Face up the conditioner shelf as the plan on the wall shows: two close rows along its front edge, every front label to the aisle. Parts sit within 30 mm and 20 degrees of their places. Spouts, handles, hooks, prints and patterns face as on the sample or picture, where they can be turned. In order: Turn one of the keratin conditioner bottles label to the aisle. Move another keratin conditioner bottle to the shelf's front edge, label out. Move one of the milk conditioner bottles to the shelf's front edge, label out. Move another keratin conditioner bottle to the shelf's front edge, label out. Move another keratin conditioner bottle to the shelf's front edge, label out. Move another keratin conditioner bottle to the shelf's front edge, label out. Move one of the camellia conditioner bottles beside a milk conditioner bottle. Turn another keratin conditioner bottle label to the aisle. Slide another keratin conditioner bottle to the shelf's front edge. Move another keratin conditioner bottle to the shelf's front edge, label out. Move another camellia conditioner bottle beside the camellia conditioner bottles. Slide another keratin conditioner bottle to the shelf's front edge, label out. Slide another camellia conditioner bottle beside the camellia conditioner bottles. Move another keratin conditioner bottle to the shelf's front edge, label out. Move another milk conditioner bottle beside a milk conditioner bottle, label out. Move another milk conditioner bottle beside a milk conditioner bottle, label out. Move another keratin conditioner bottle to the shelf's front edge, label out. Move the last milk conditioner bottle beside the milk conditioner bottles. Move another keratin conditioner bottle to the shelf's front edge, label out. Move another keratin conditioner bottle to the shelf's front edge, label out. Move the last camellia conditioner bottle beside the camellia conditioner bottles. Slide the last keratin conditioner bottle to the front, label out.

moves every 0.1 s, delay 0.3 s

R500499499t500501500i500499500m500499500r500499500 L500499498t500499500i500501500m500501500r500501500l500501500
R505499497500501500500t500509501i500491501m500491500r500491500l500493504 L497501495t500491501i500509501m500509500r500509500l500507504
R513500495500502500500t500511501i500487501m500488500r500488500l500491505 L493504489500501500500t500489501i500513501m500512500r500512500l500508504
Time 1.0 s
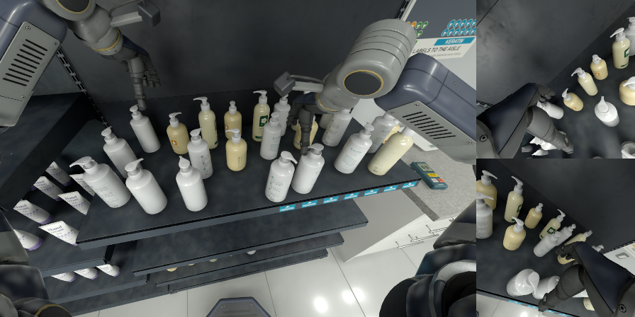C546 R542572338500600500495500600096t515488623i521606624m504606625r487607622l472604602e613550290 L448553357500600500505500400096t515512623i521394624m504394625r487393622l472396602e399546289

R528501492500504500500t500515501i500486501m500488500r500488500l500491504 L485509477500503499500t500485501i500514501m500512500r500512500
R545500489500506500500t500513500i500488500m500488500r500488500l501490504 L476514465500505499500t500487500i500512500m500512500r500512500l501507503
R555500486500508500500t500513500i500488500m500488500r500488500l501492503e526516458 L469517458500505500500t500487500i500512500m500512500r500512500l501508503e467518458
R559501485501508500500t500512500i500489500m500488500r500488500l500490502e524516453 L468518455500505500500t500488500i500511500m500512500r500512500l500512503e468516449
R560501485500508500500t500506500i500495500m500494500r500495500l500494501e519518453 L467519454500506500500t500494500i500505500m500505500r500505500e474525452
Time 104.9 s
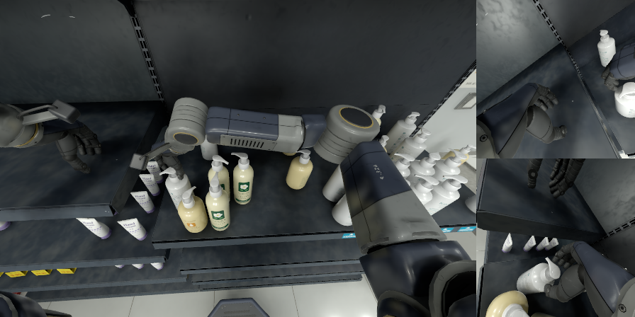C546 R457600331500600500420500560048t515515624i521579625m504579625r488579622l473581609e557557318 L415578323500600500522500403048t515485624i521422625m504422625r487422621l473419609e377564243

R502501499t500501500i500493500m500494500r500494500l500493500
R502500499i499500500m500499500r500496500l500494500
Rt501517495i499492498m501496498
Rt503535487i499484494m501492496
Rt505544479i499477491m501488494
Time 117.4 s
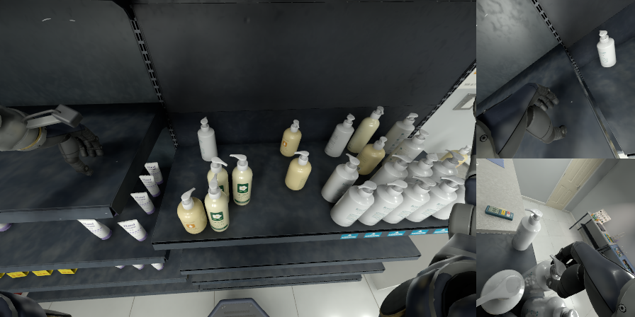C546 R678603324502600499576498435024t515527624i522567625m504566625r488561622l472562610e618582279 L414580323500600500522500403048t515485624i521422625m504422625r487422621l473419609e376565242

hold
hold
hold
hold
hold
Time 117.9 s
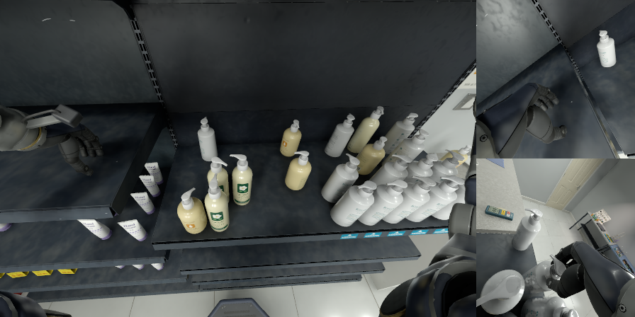C546 R678603324502600499576498435024t516527624i521567625m504566625r488561622l472562610e618582279 L414580323500600500522500403048t515485624i521422625m504422625r487422621l473419609e376565242

R498502499501500501500 L506501501
R498507499t504530489i499480493m501490496 L515502504
R499507499t501511498i499493499m500496499 L529503509
R499503499t500499500i500501500m500501500r500501500l500501500 L542504514e507484541
Rt500498500i499502500m500502500r500503500l500503500 L552505517e513480551
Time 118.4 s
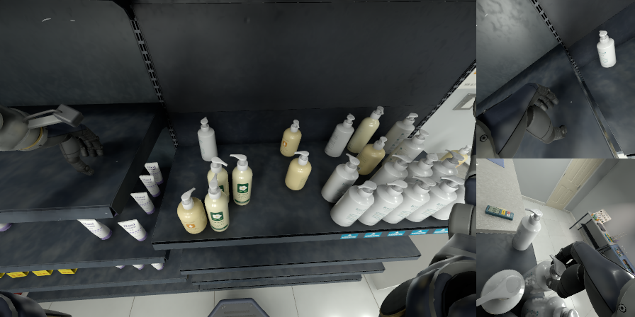C546 R678604324501600500576499435024t516527624i521567625m504566625r488561622l472562610e618582279 L416580323500600500523500403048t515485624i521422625m504422625r487422621l473419609e376565243

R499500499t500497500i500503500m500504500r500504500l500504500 L556506518e519482556
Rt500496500i500503500m500504500r500505500l500505500 L558508518e526486558
Rt500489499i499512499m501513499r500514500l499516500 L558509518e533488557
Rt500491500i499510500r500514500l500513500 L557507519e538488553
R499498498i499505500m501507500l500511499 L557505519e543489549
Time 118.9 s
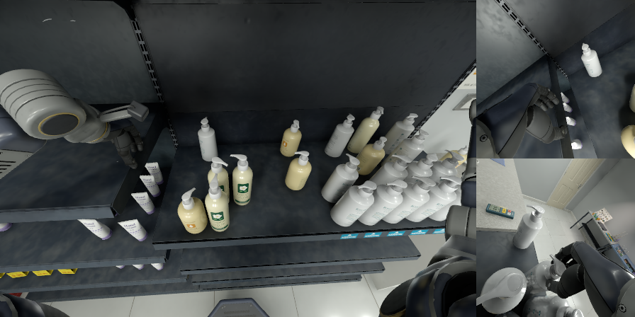C546 R678606324501600500576499435030t516524624i522571626m503568625r488563622l472565610e618583279 L440583332500600500522500403048t515485624i521422625m504422625r487422621l473419609e382557267

R499493498i500499500m500501500 L558502518e548490545
R499485498 L558500518e552492540
R499475498500500501500t500501500m500499500 L558500518e553495534
R499468498 L557501518e554497528
R498472498 L554507517e555501523
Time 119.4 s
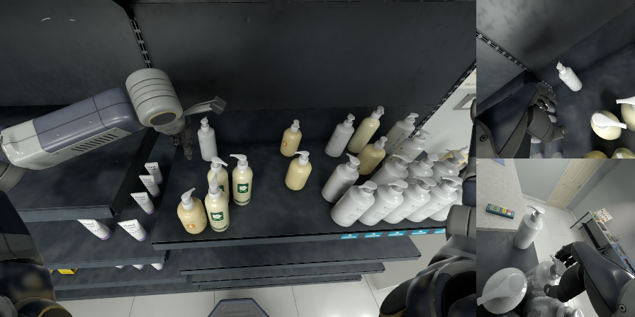C546 R678605324501600500576499435050t515514624i521579626m504580625r488578622l472580609e618583279 L472586343500600500523500403048t515485624i521422625m504422625r487422621l473419609e404550295

R498482498 L552513516e554505518
R498491498 L553515517e554505513
L554514518
L556511518
L556508518
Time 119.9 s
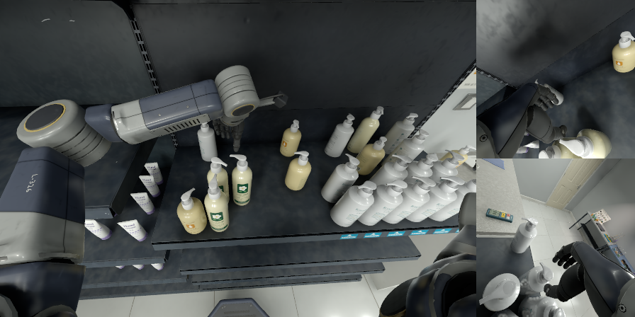C546 R678593324500600500576500435048t515515624i521578625m504579625r488578622l472581609e619575280 L504589353500600500523500403048t515485624i521422625m504422625r487422621l473419609e433549309

L550506516e560503493
L542505513
L528503509
L515502505
L505500502
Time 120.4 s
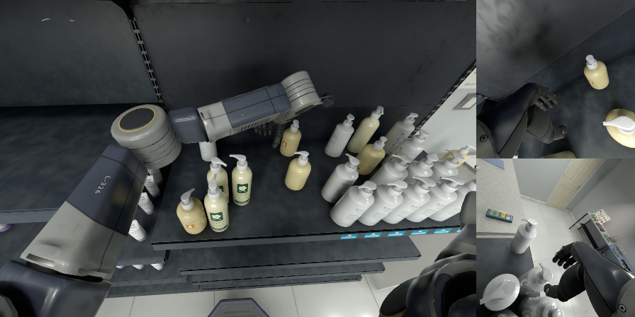C546 R677592324500600500576500435048t515515624i521578625m504579625r488578622l472581609e618574280 L534595364500600499523500403048t515485624i521422625m504422625r487422621l473419609e466552310

L500500500
hold
hold
hold
hold
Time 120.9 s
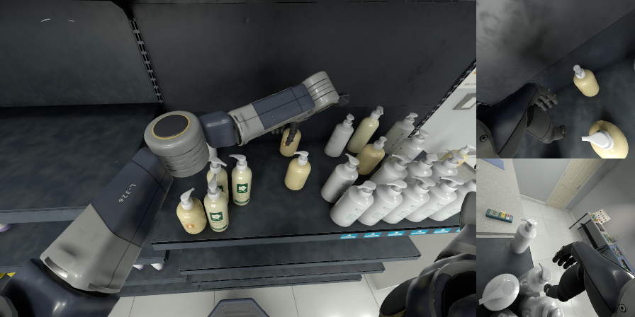C546 R677592324500600500576500435048t515515624i521578625m504579625r488578622l472581609e618574280 L544596367500600500522500403048t515485624i521422625m504422625r487422621l473419609e477553307

R499499497 L498499497
L497499497
hold
hold
R499499498
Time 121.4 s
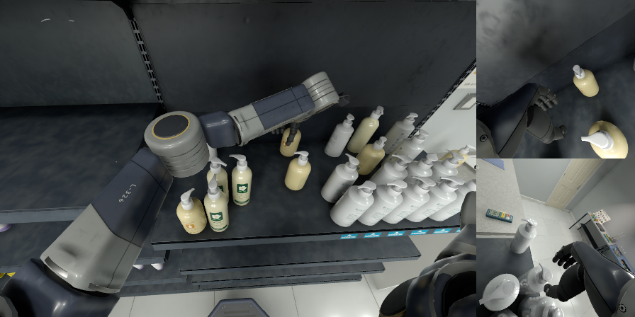C546 R677592324500600500576500435048t515515624i521578625m504579625r488578622l472581609e618574280 L544597367500600500522500403048t515485624i521422625m504422625r487422621l473419609e477553307

R499499498
B500498500
B500494500
B500487500
B500479500
B500473500
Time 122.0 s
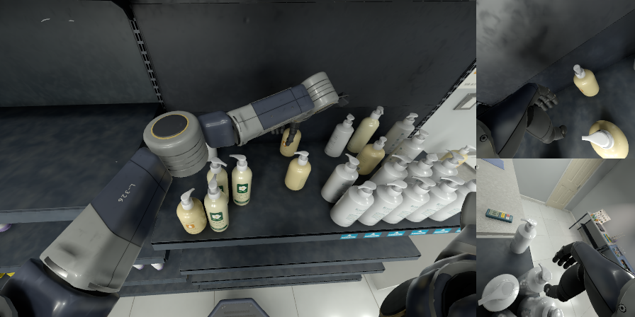C546 R678592323500600500576500435048t515515624i521578625m504579625r488578622l472581609e619574280 L544596367500600500522500403048t515485624i521422625m504422625r487422621l473419609e477553307

B500467501
B500462501
B500457501
B500454500
B500451500
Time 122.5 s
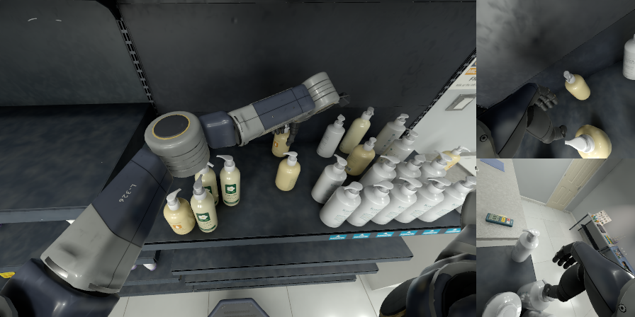C546 R678592323500600500576500435048t515515624i521578625m504579625r488578622l472581609e619574280 L544596367500600500522500403048t515485624i521422625m504422625r487422621l473419609e478553307

B500448501
B501447501
B501446501
B500447501
B500448501
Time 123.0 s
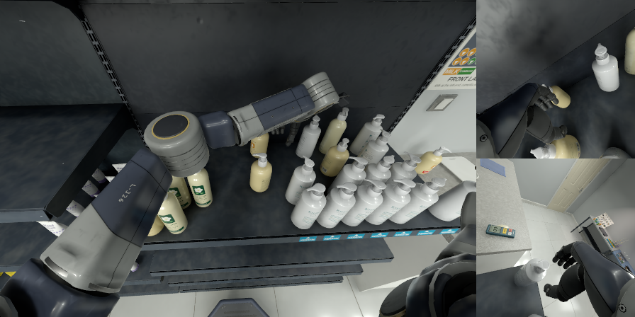C546 R678592323500600500576500435048t515515624i521578625m504579625r488578622l472581609e619574280 L544596367500600500522500403048t515485624i521422625m504422625r487422621l473419609e478553307

L497499497500500500500 B500451500
B500454500
B500458501
B500463501
L497499499 B500468501
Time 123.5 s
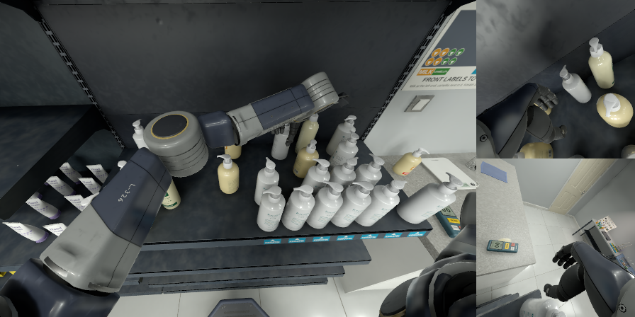C546 R677592323500600500576500435048t515515624i521578625m504579625r488578622l472581609e618574280 L543597367500600500522500403048t515485624i521422625m504422625r487422621l473419609e476553307

B500474500
B500480500
B500487500
B500494500
hold
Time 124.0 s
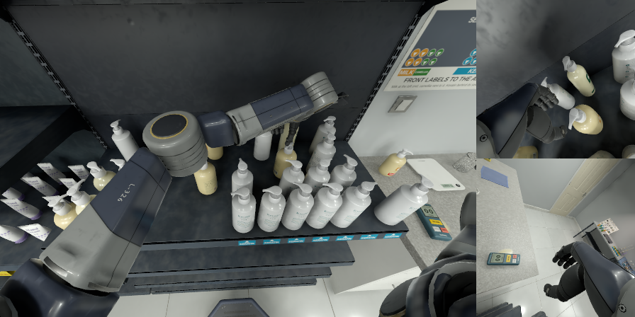C546 R677592323500600500576500435048t515515624i521578625m504579625r488578622l472581609e617574280 L543597367500600500522500403048t515485624i521422625m504422625r487422621l473419609e475553307

hold
hold
hold
hold
L505503498
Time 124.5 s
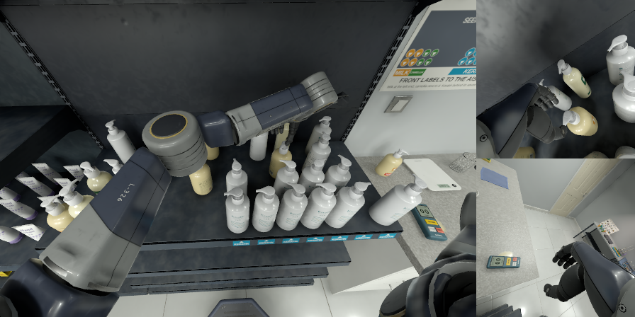C546 R677592323500600500576500435048t515515624i521578625m504579625r488578622l472581609e618575280 L543596367500600500522500403048t515485624i521422625m504422625r487422621l473419609e476553307

L506508498
L505516498
L503522499
L502522499
L500520498t500496500i500504500m500504500r500504500l500505500
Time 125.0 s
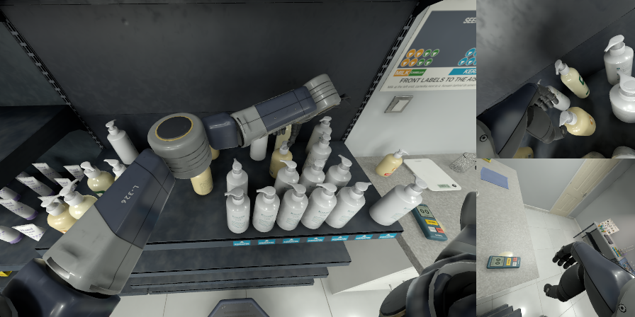C546 R678592323500600500576500435048t515515624i521578625m504579625r488578622l472581609e618574280 L545598367500600500522500402048t515485624i521422625m504422625r487422621l473419609e479554306

L499515498t500488500i500512500m500512500r500512500l500512500
L498510498t500488500i500512500l500512500
L498505498t500489500i500513500m500512500r500512500l500512500
Lt500497500i500506500m500505500r500505500l500505500
Lt501492498i500504499m500502499r500504500l500504500
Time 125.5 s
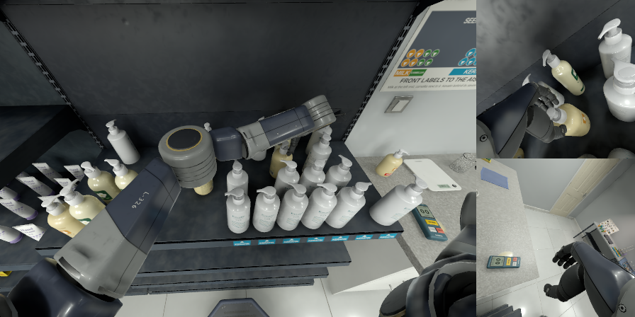C546 R677592323500600500576500435048t515515624i521578625m504579625r488578622l472581609e618574280 L547610367500600500522500403040t515481625i521426626m504426625r487426621l473424609e481560306

Lt503474491i499512495m501505497r500502500
Lt505459481i499520491m501510495
Lt505457479i499523491m501512495
Li499525491m501515495r500502500l500502500
L498499499i498526490m501516494
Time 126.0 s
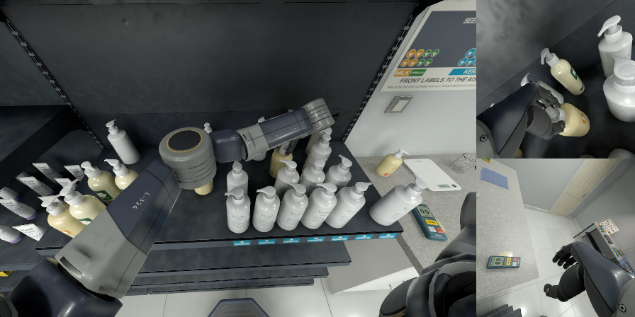C546 R677592323500600500576500435048t515515624i521578625m504579625r488578622l472581609e618574280 L547611367500600500522500403025t515474624i521434626m504433625r487437621l473435609e480561306

L495494499t504461481
L490490499500502500500
L479488500501504500500e474494509
L466489500502506500500e460492513
L452490500502508500500
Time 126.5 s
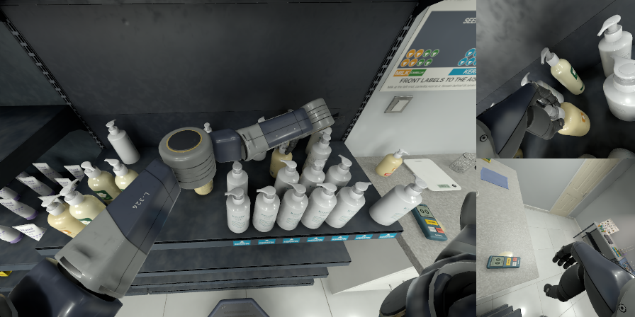C546 R677592323500600500576500435048t515515624i521578625m504579625r488578622l472581609e618574280 L546611367500600500522500403023t516470624i521433625m504432626r487439621l473438609e480561306

L442493501501510499500
L438496502500512499500e433503503
L438498502500512500500e436503496
L439497501500512500500e437504489
L440497501500511500500e441504485
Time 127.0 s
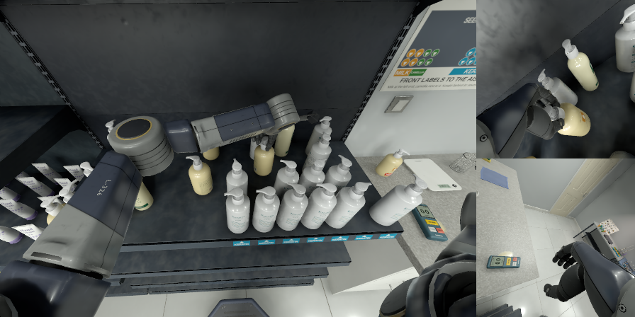C546 R677592323500600500576500435048t515515624i521578625m504579625r488578622l472581609e618574280 L526607368500600503509502400023t516471624i520433625m503432626r487440621l473438609e453559312

L439497501500511500500e444503479
L439497500500511500500e448504475
L443496499500511500500e456507474
L449496498500510500500e464507475
L457497497500508500500e474506479
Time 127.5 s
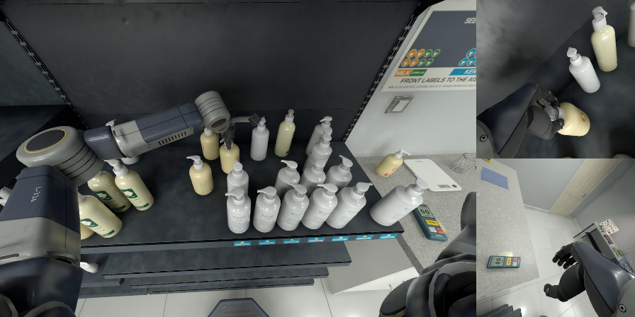C546 R678592323500600500576500435048t515515624i521578625m504579625r488578622l472581609e619574280 L493607370501600503487503401023t516471624i520433625m503432626r487440621l473438609e418561305

L461499496500507500500e478508480
L458499494500508500500e476506476
L452499490499509500500e475508472
L445496488500510500500e476509469
L440498486500511500500e478511467
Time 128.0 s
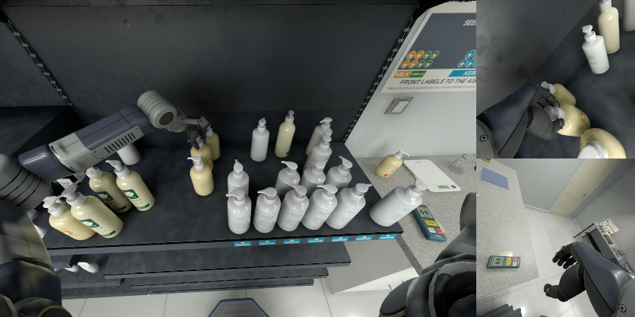C546 R678593323500600500576500435048t515515624i521578625m504579625r488578622l472581609e619575280 L467607370501600502470503405023t516471624i520433625m503432626r487440621l473438609e399565291

L439498485500511500500t503461481m501517493e482511469
L440498484500512500500e486510472
L441498484500512501500e490510476
L442498483500512501500e493508481
L443497482500512500500e495505485
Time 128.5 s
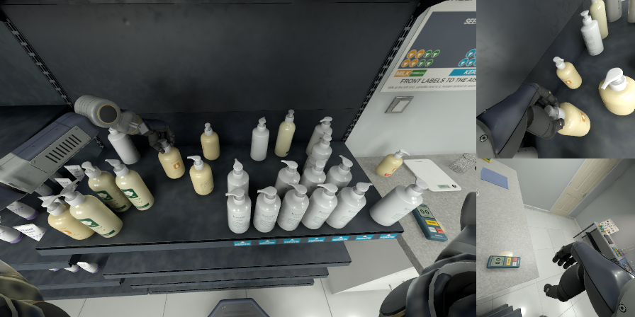C546 R678592323500600500576500435048t515515624i521578625m504579625r488578622l472581609e619574280 L437607364502600502452502412023t515471624i520433625m503432626r487440621l473438609e386570273

L444498482500512500500e496500488
L451498482500510501500e497497492
L459497482500509501500e498496496
L467497484500507500500e499496498
L473498484500506500500e499496498
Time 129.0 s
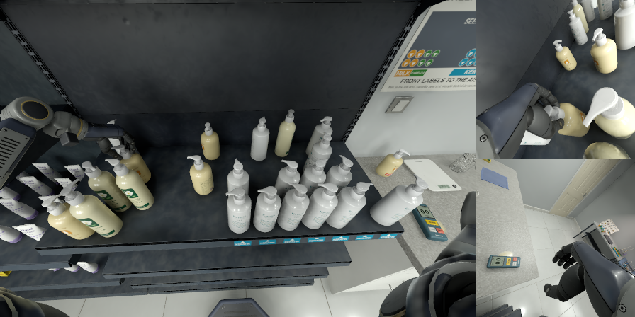C546 R678592323500600500576500435048t515515624i521578625m504579625r488578622l472581609e619574280 L405607355502600501434502425023t515471624i520433625m503432626r487440621l473438609e381574262

L476497483500506501500
L475497480500506501500
L472497474500507500500
L468498467500509500500t503462482
L465498461500510500500
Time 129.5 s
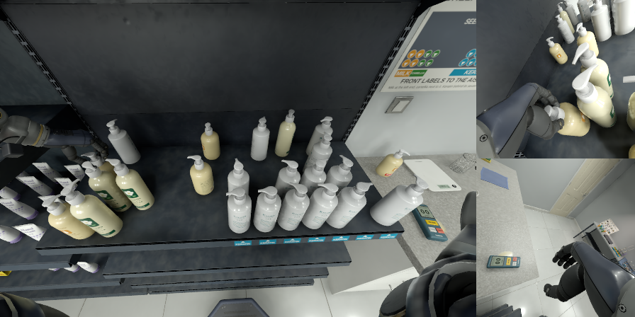C546 R678592323500600500576500435048t515515624i521578625m504579625r488578622l472581609e620574280 L386607347502600501424502435023t515471624i520433625m503432626r487440621l473438609e380573259

L467498458500510500500e497493487
L474498461500508501500e496493487
L482497467500507501500e497495489
L488497473500506500500e498497492
L491497476499505500500e499496492
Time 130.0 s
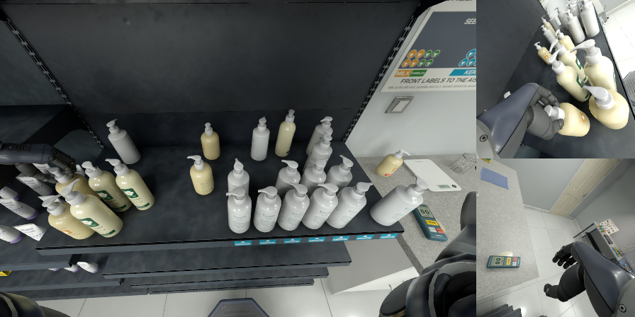C546 R678592323500600500576500435048t515515624i521578625m504579625r488578622l472581609e620574280 L368607329503600501414503449023t515471624i520433625m503432626r487440621l473438609e379571252

L493498477499504500500
L494499477500504500500
L496500480500504500500
L498499484500503500500
L499498491
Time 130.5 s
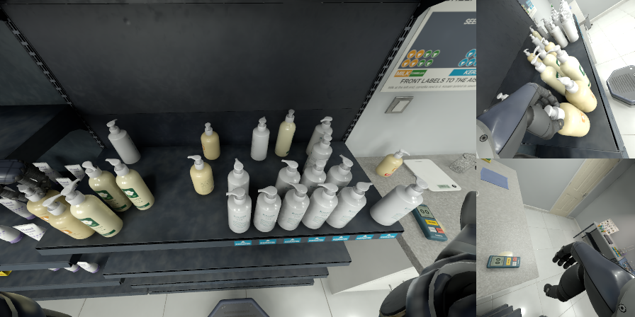C546 R678592324500600500576500435048t515515624i521578625m504579625r488578622l472581609e620574281 L361607314502600500409502458023t514471624i520433625m503432626r487440621l473438609e377570246

hold
hold
hold
hold
Lt503462482m502518492
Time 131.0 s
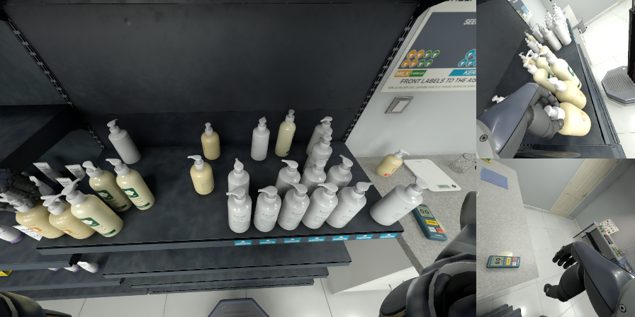C546 R678592324500600500576500435048t515515624i521578625m504579625r488578622l472581609e620574281 L359608308502600500408502462023t514471624i520433625m503432626r487440621l473438609e377571243

L502497498
hold
hold
hold
hold
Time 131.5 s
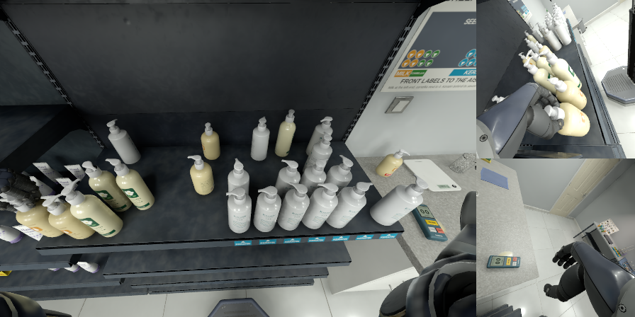C546 R678592324501600500576500435048t515515624i521578625m504579625r488578622l472581609e620574281 L359608308502600500408502462023t514471624i520433625m503432626r487440621l473438609e377571242

hold
hold
R497500500500496500500 L500502495501500501500
R493500502500491501500 L499508492502500501500t502470488i500520493m502514494
R486500505500484501500 L499508493t500490497i500507498m501505498
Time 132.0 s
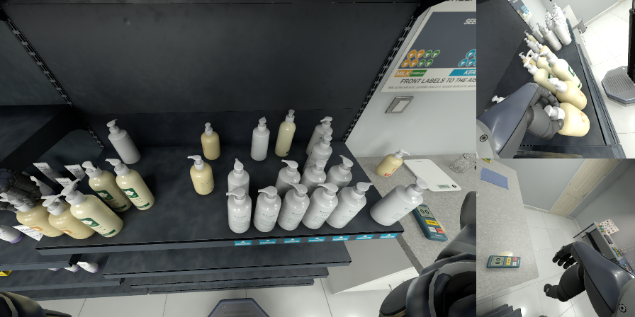C546 R678592324500600500576500435048t515515624i521578625m504579625r488578622l472581609e620574281 L359608308502600500408502462023t514471624i520433625m503432626r487440621l473438609e377571242

R479500508500478500500 L500503496t500501500i500499500m500499500r500499500l500499500
R474500511500472500500 L500500498t500502500i499498500m499498500r500497500l500497500
R471500513500468500500 Lt500503500i499497500m499497500r500496500l500496500
R470500513500467500500e500517487 Lt500503500i499496500m500496500r500495500l500495500
R469500514500467501500 Lt501513500i500488499m501488499r500489500l500487500
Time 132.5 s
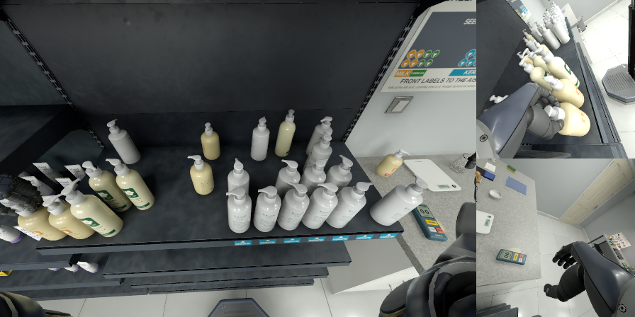C546 R672592327500600500589500455048t515515624i521578625m504579625r488578622l472581609e620581277 L358611306501600502407502462026t514472624i521432625m503431626r487439621l473438609e377573240

R469500513501468501500 L500500499t501511500i500487499m501491499r500488500l500487500
R470500513501468501500 L501499499i501494500m501496500r500488500l500488500
R471500513500467500500 L501492499t500502500i501501500
R471500514500467500500e499507494 L501484499500500501500
R470500514500467501500 L503475500499500501500e498484502
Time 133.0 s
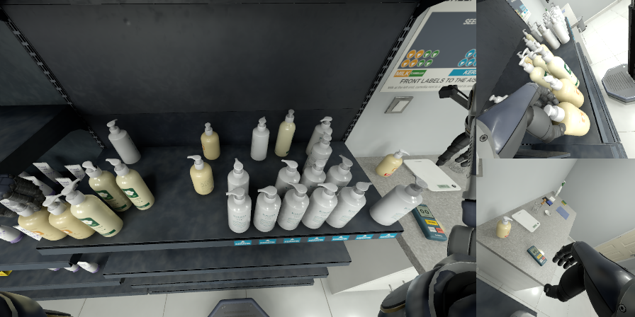C546 R655592335500600500599500515048t515515624i521578625m504579625r488578622l472581609e619591271 L358611306501600502408502462047t515482624i520420625m503420625r487428622l472425609e377573240

R470500513500467501500 L505470502
R470500513501468501500 L512476507499499501500
R470500513501468501500 L520485514
R470500514500467500500 L530489522500498500500
R471500514500467500500 L538487527500496500500e500499509
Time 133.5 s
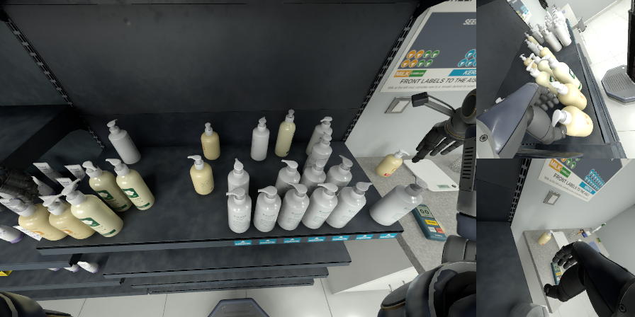C546 R638593343500600499570500571048t515515624i521578625m504579625r488578622l472581609e618595268 L359601307501600501407501462048t515485624i521421625m504421626r487421621l472419609e376568241

R471500514500467500500 L542481530500496500500e501495511
R471500513500467500500 L543475531500496500500e501490519
R470500513501468501500 L544478531501496499500e502492521
R470500513501468501500 L544486531501496500500e503494523
R470500513500467500500 L545495532500496500500e505499524
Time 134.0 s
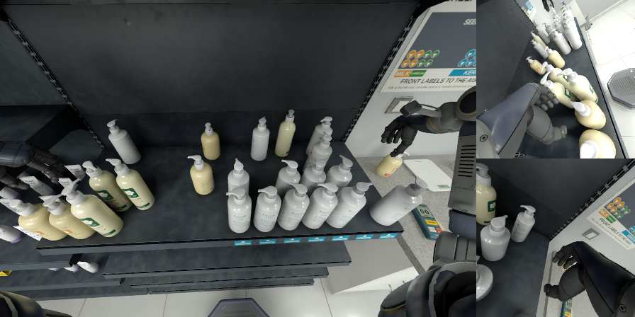C546 R621593351500600500514500599048t515515624i521578625m504579625r488578622l472581609e616596271 L376593320499600500410499457048t515485624i521421625m504421626r487421621l472419609e377566245

R470500513500467500500 L546503533500496499500e507503528
R470500514500467500500 L545511533501496499500e507504525
R469501513500467500500 L543517532501496500500
R469500513500468500500 L542521530500496500500
R471498513501469500500 L542521530501497500500
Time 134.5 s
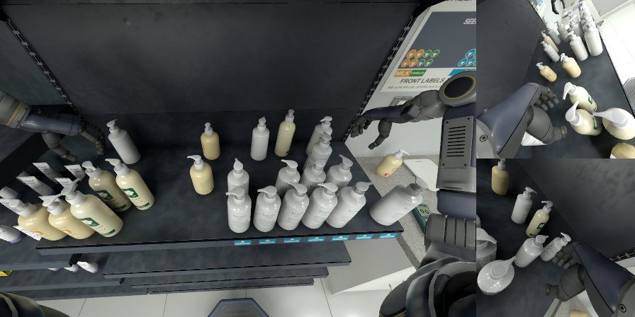C546 R604593359500600500453500588048t515515624i521578625m504579625r488578622l472581609e613592280 L401588338500600500413499451048t515485624i521421625m504421626r487421621l472419609e379565258

R474499510501472500500 L543515531501497500500e515502530
R479499508500477500500 L545506533501496500500e519495535
R486500505500484500500 L547501534501495500500e523495537
R492500502500490501500 L549499534501495500500e528494540
R497499500 L549499535500496500500e532492538
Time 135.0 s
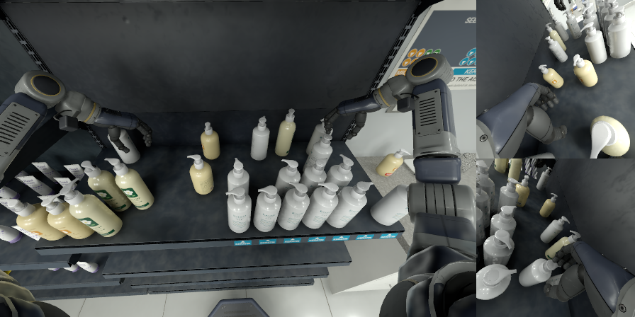C546 R588593367500600500411500546048t515515624i521578625m504579625r488578622l472581609e607582294 L425597356500600500417500445048t515485624i521421625m504421626r487421621l472419609e385567272

R499499499501499500500 L549499535501496500500e536491538
L548499535501496500500e540492535
L547499534501496500500e545493534
L542498531501496500500e546494530
L534499526501496500500e543493522
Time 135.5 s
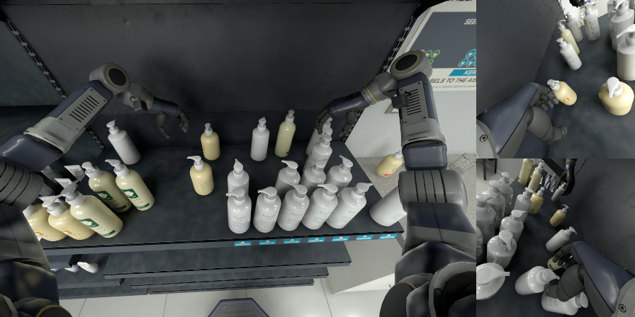C546 R583593369500600500404500530048t515515624i521578625m504579625r488578622l472581609e603578298 L452598377500600500422500438048t515485624i521421625m504421626r487421621l472419609e401563293

L523499517
L513499509501499500500
L505499503
hold
hold
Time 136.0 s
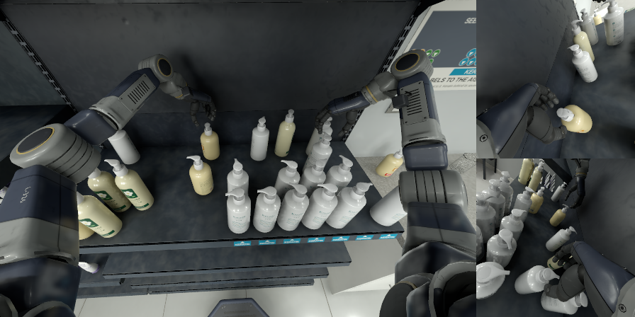C546 R583593369500600500405500530048t515515624i521578625m504579625r488578622l472581609e603578297 L473598392500600500426500433048t515485624i521421625m504421626r487421621l472419609e422559306

hold
hold
hold
R499500499 L498500498
hold
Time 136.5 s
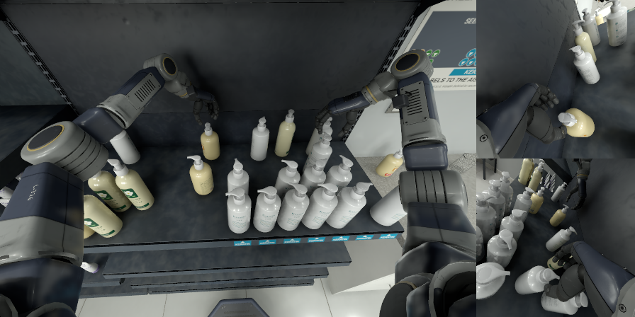C546 R583593369500600500405500530048t515515624i521578625m504579625r488578622l472581609e603578298 L475598394500600500426500433048t515485624i521421625m504421626r487421621l472419609e424559307

hold
hold
R499504498499500500500 L498504498
R498509498 L498509498
R498515498 L498516498
R499519498 L498520498
